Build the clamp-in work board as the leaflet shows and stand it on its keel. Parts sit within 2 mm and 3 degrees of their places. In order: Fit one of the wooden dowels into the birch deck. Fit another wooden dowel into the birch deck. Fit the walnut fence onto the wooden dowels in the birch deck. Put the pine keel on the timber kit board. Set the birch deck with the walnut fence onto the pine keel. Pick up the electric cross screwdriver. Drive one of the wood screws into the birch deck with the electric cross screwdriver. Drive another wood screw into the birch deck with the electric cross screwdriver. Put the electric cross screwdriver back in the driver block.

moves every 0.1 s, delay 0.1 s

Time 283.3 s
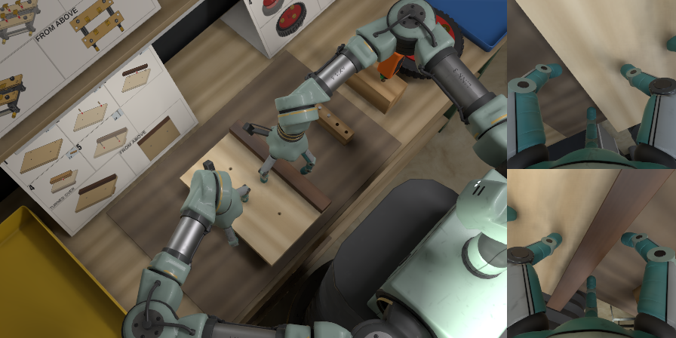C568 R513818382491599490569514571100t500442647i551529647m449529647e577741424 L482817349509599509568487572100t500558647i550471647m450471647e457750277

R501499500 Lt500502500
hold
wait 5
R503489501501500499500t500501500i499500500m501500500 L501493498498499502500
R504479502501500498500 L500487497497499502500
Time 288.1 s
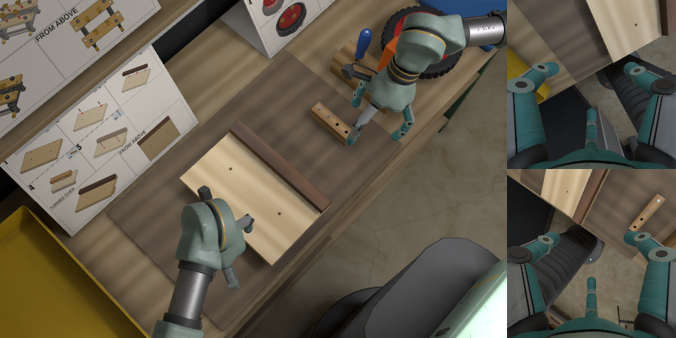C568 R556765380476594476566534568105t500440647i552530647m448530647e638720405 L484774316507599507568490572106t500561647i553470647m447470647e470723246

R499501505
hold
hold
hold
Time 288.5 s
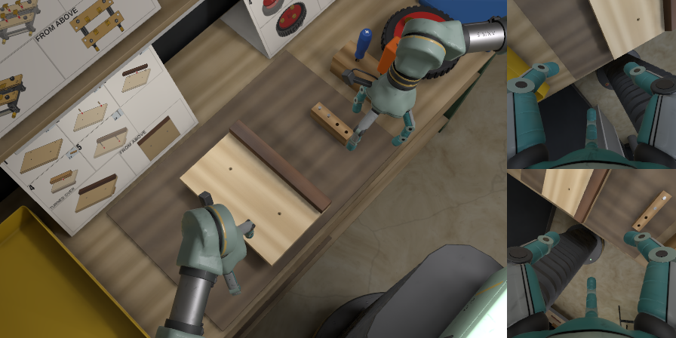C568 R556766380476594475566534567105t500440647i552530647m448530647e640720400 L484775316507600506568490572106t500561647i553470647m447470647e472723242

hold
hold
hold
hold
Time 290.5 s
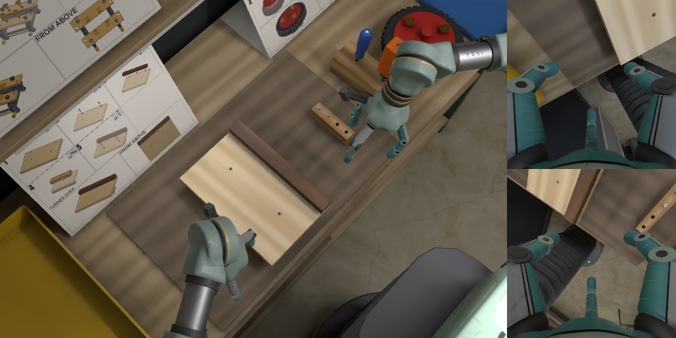C568 R557783379476594476566534567105t500440647i552530647m448530647e640735401 L485791315507600507568490572106t500561647i553470647m447470647e472738241

R501524499e497527500 L500524499e500527502
R500518499e497523499 L500518499e501522503
hold
L501503499
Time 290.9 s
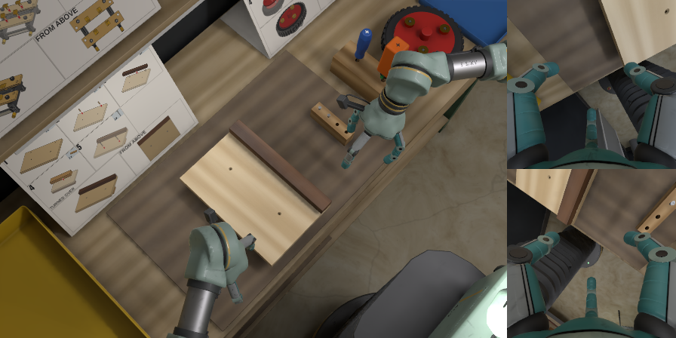C568 R557790379476594476566534567105t500440647i552530647m448530647e640743400 L485799315507600507568490572106t500561647i553470647m447470647e472746241

hold
hold
hold
R510499507506501503500 Lt500496500i498501500m502501500
R521497516513502507500 Lt500494500i496502500m505503500
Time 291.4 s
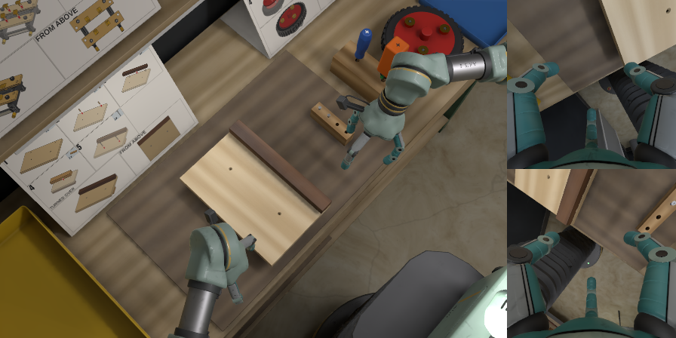C568 R556790379476594476566534567105t500440647i552530647m448530647e640745400 L485799315507600507568490572106t500561647i553470647m447470647e472748241

R534496527521503512500
R544495534527504515500 Li496502500m505503500
R549495539530504517500 Li496502500m505503500
R551495542532505518500 Li496502500m505503500
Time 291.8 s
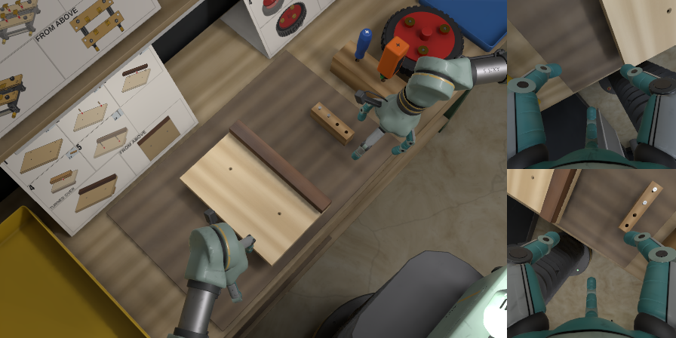C568 R564790386466594494564528571105t500440647i552530647m448530647e653746399 L485799315507600507568490572096t500555647i549472647m452472646e472748241

R551495542533505518500 Lt500498500i496502500m504503500
R551495542533505518500 Lt500497500i496502500m504503500
R550496542533505518500 Lt500497500i496502500m504502500
R549496541532505518500 Lt500496500i496503500m505502500
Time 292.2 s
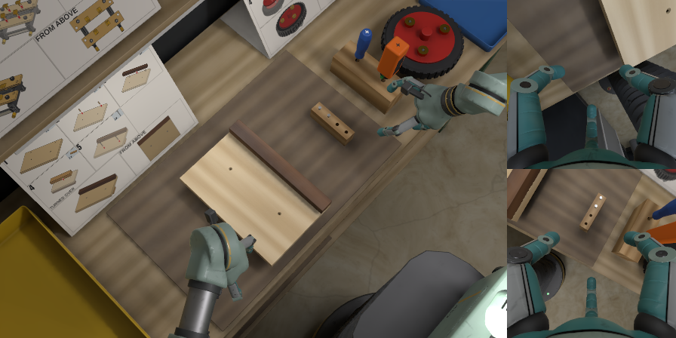C568 R580788401449582527564515576105t500440647i552530647m448530647e678755392 L485799315507600507568490572087t500554647i544474647m457476646e472748241

R543497535528504515500 Lt500495500i496503500m504502500
R535497528523504512500 Lt500495500i496503500m504502500
R522497517515502507500 Lt500495500i496502500m504503500
R511498508508501504500 Lt500495500i495502500m504503500
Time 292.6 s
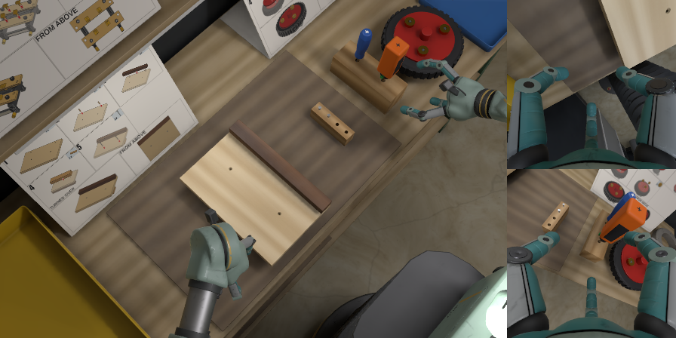C568 R593787414438559552566503575105t500440647i552530647m448530647e698767380 L485799315507600507568490572076t500548647i540477647m462478647e472748242

Lt500495500i495502500m504502500
Lt500495500i495503500m504502500
Lt500495500i495503500m504502500
Lt500495500i495503500m504502500
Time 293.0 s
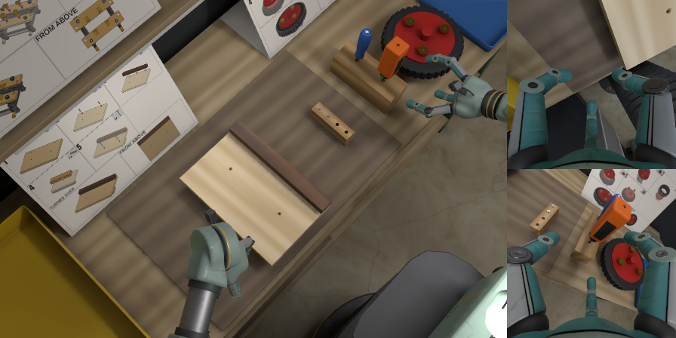C568 R596787417437553556566500575105t500440647i552530647m448530647e702769376 L485799315507600507568490572065t500542647i535480647m466481647e472748242

Lt500495500i495503500m504502500
Lt500495500i495503500m504502500
Lt500495500i495503500m504503500
Lt500495500i495503500m504503500
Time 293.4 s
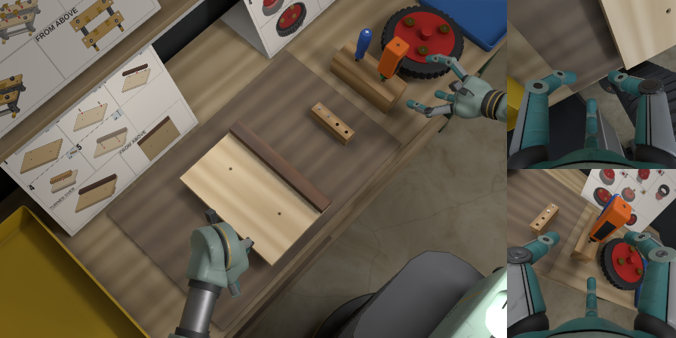C568 R596787417437553556566500575105t500440647i552530647m448530647e702769376 L485799315507600507568490572052t500536647i529483647m471483647e472748242

Lt500495500i495503500m504502500
Lt500495500i495503500m504502500
Lt500495500i495503500m504502500
Lt500495500i495503500m504502500
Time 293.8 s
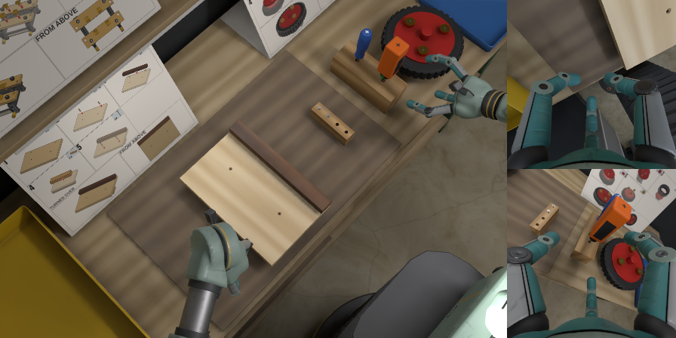C568 R596787417437553556566500575105t500440647i552530647m448530647e702769376 L485799315507600507568490572038t500528647i522487647m476486647e472748242

Lt500495500i495503500m504502500
Lt500495500i495503500m504502500
Lt500495500i495503500m504503500
Lt500495500i495503500m504503500
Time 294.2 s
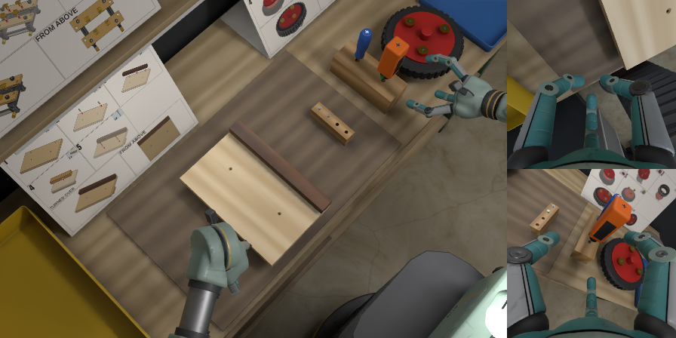C568 R596787417437553556566500575105t500440647i552530647m448530647e702769376 L485799315507600507568490572028t500523647i517490647m480488647e472748242

Lt500495500i495503500m504503500
Lt500495500i495503500m505502500
Lt500495500i495503500m505502500
Lt500495500i495503499m505502500
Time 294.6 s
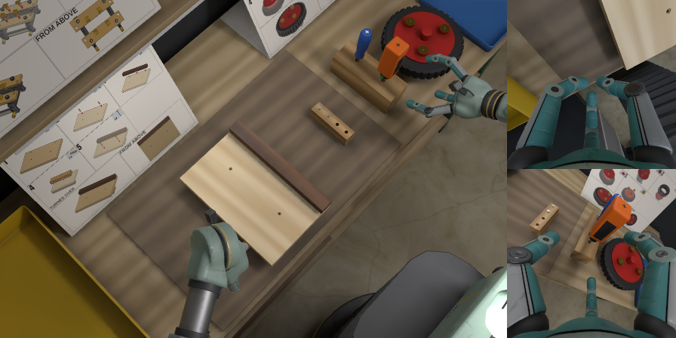C568 R596787417437553556566500575105t500440647i552530647m448530647e702769376 L485799315507600507568490572015t500517647i511493647m485492647e472748242

Lt500495500i494503499m505503500
Lt500495500i495503500m505503500
Lt500495500i497502500m505503500
R499501504501501501500t500507500i494496500m506496500 Lt500495500m505503500
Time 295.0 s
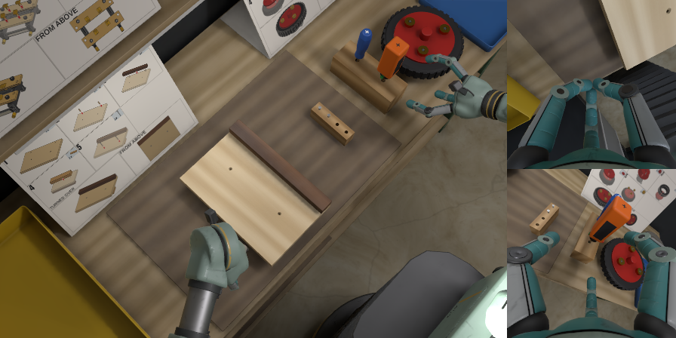C568 R596787417437553556566500575105t500440647i552530647m448530647e702769376 L485799315507600507568490572003t500510647i505497647m491494647e472748242

R497506516504502504500t500511500i490494500m510494500 Lt500496498i494504497m506503497
R493510528506503506500t500510500i490494500m510494500 Lt500495497i493504496m506504496
R488513537507503507500t500506500i496498500m504498500 Lm506504496
R483511539507502507500t500504500i496498500m504498500 Lt500495498
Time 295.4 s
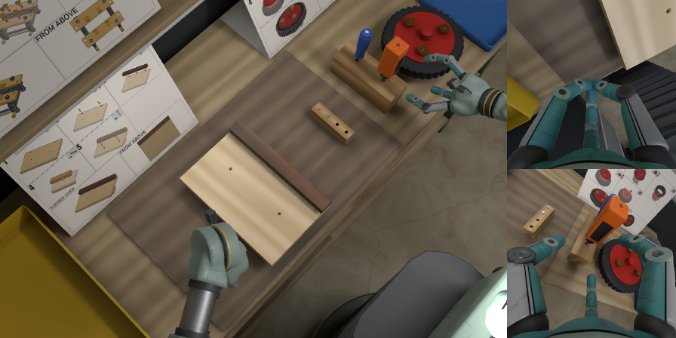C568 R595788421436549559568500574085t500450647i544525647m456525647e702769376 L485799315507600507568490572000t500508647i505497648m493496647e472748242

R479508536506501506500t500503500i496498500m504498500 Lm506503497
R476504531505501505500t500510499i485492498m515492498
R475501527504500504500t500502500i498499500m502499500
R476499520503500503500
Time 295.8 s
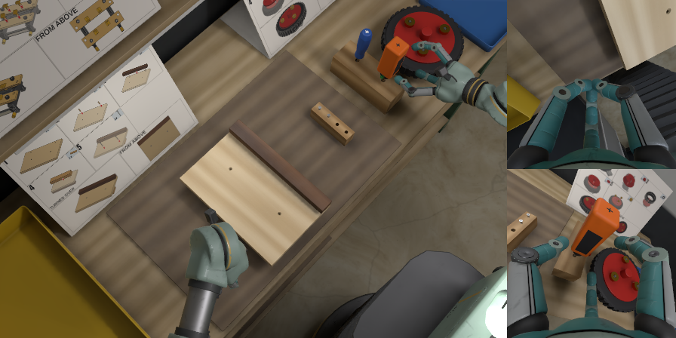C568 R589792433434541563569500572071t500456647i537522646m463522646e697768381 L485799315507600507568490572000t500508647i505497647m493496647e472748242

R481498511502500502500 Lt500496498i494503497
R487498502
hold
Lm505503497
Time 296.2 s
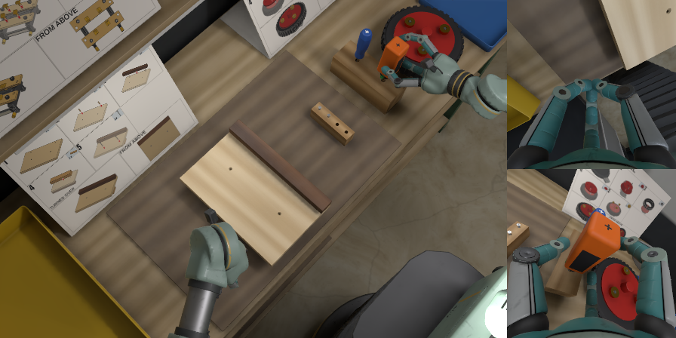C568 R582792438433538564569500572073t500456647i538523647m462522647e691767386 L485799315507600507568490572000t500508647i505497648m493496647e472748242

hold
hold
Li495503497
hold
hold
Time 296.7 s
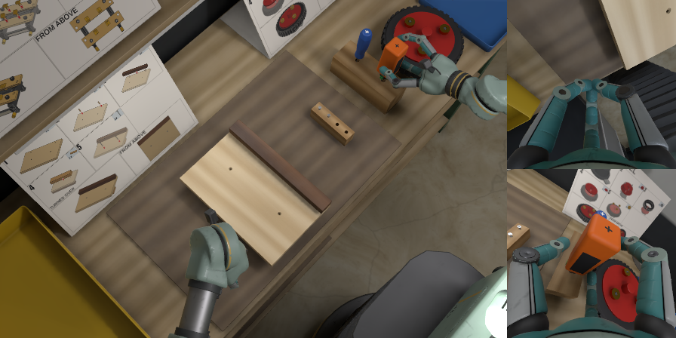C568 R581792438433538564569500572073t500456647i539523647m461523647e690766386 L485799315507600507568490572000t500508647i505497648m493496647e472748242

Lt500497498
R499498499 Li495502497
hold
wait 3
R501498498t500518500i489493500m511493500
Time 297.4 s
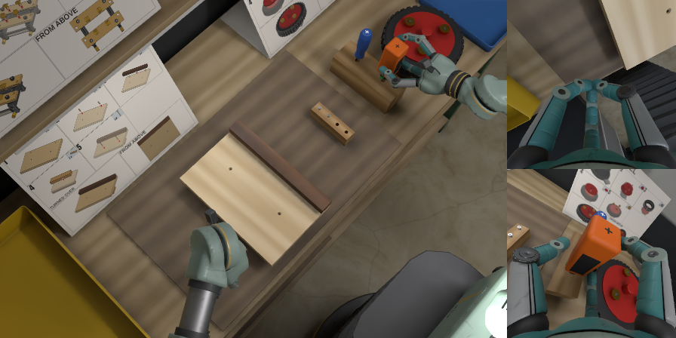C568 R581792438433538564569500572073t500456647i539523647m461523647e690766386 L485799315507600507568490572000t500508647i505497647m493496647e472748242

Rt500523502 Lm504503497
Rt500534493m503498500
Rt500542479i492494499m507495499
Rt500541473i491488498m511490498 Lt500497498
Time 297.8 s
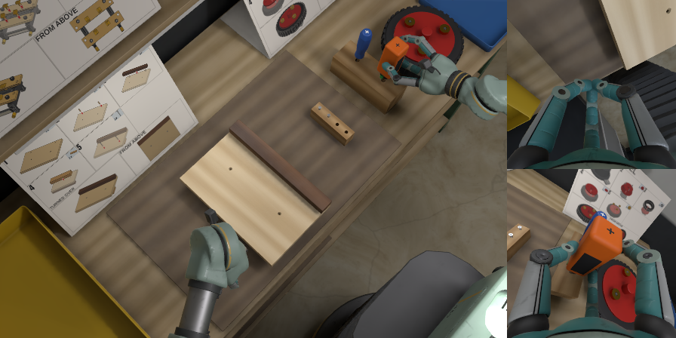C568 R581791438433537564569500572058t500472649i532525648m465524648e690766386 L485799315507600507568490572000t500508647i505497647m492497647e472748242

Rt500536476i492482497m512485497
Rt500531479
hold
Ri491478497
Rt500529481
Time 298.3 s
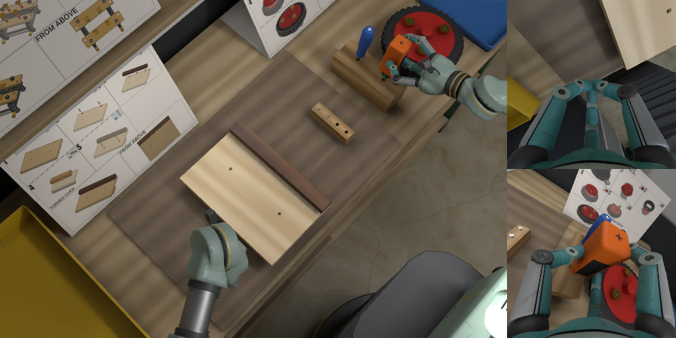C568 R581791438433537564569500572058t500480644i532531648m466531648e690766386 L485799315507600507568490572000t500509646i505497647m492497647e472748242

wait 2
R501486499
R501474499e498493500 Li496502497
R501460499e497490501
R500451498e496488502
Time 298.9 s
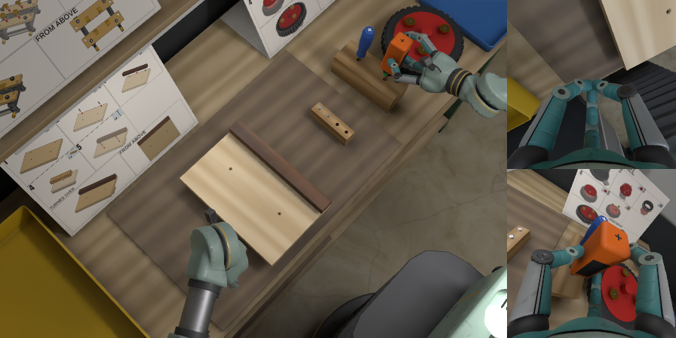C568 R581788438433538564569500572058t500480644i532531648m466531648e690766386 L485799315507600507568490572000t500508646i505497647m492497646e472748242

R500448498e495488503
R499447497e493487504
R496449495e490486506
R490453491501498500500e487482507
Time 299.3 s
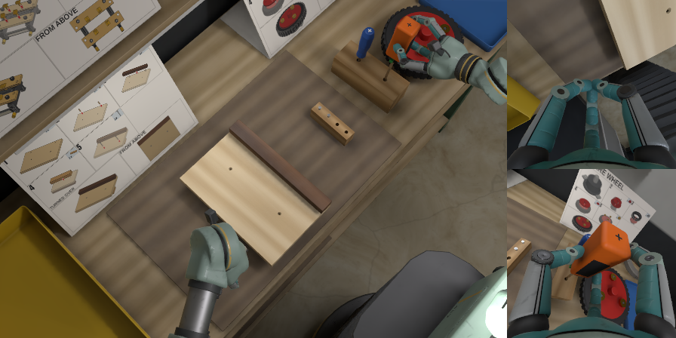C568 R581773438433538564569500572058t500480644i532531648m467531648e689762387 L485799315507600507568490572000t500508646i505496647m492497646e472748241

R476465482501495499500
R461477473502492499500 Lm504502498
R449488465502489498500
R442493461502488498500
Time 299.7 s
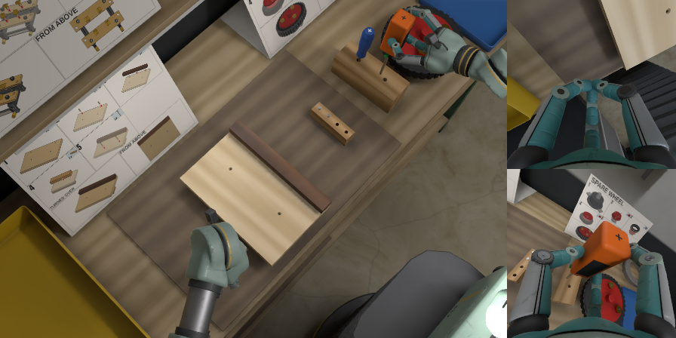C568 R573763433430538561565499576058t500480644i532531648m467531648e684757389 L485799315507600507568490572000t500508646i505496647m492497646e472748242

R441496459502488498500
R442499459502488498500
R449505463501489499500e456484513
R458512470501491499500
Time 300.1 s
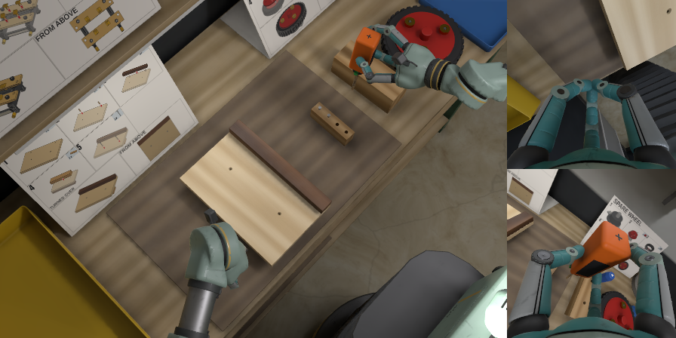C568 R555762421424539552555496583058t500480644i532531648m467531648e671750395 L485799315507600507568490572000t500508646i505496647m493497646e472748242

R472520479
R483527487501496500500
R492530493
R497529496
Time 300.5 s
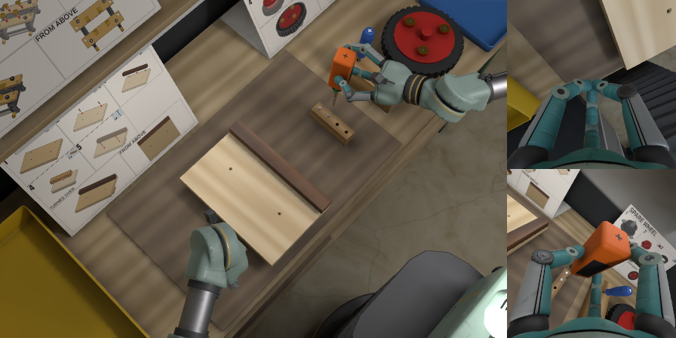C568 R545771414421539547549495587058t500480644i532531648m467531648e661750398 L485799315507600507568490572000t500508646i505496647m493497646e472748241

R500520498
hold
hold
hold
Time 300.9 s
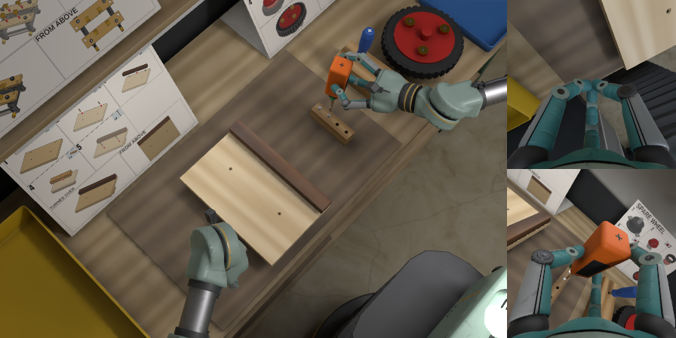C568 R545776414420538547549495587058t500480644i532531648m467531648e661753399 L485799315507600507568490572000t500508646i505496647m493497646e472748241

hold
R501501498
R501504498499500500500
R501504498
Lm503502498
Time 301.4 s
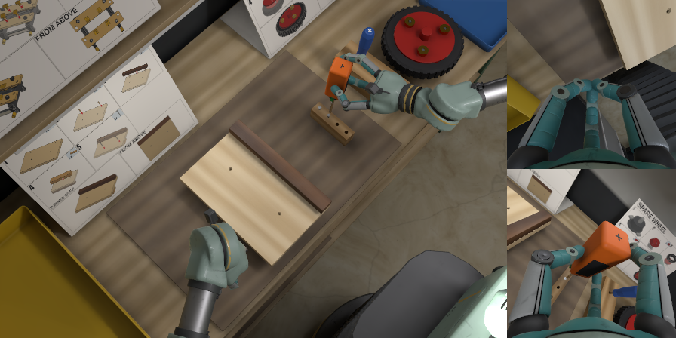C568 R545777414420539546549495587058t500480644i532531648m467531648e661754399 L485799315507600507568490572000t500508646i505496647m493497646e472748241

hold
Lt500496499
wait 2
R500500499500501501500 Lt500497498
R500502499 Lm504503498
R500503499
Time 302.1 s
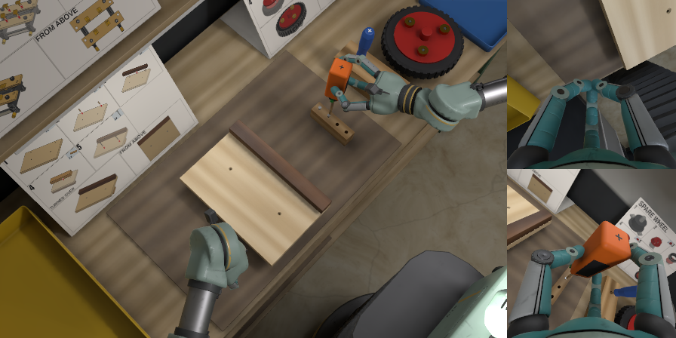C568 R545778414420539546549496587058t500480644i532531648m467531648e661754399 L485799315507600507568490572000t500508647i505496647m492496646e472748241

R500503499501500501500
R500503498
R500504498
hold
